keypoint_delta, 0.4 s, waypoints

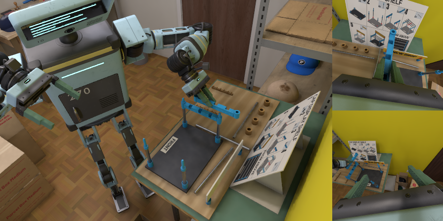R -320 427 467, 78 57 -27, -30 -5 -95, 110. L 110 682 718, 56 71 -43, -61 0 -80, 17. Base. Camera 937, -7 70 71, 99 10 0

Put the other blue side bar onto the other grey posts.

R500500500499500500500500500 L380496409513500514492499487
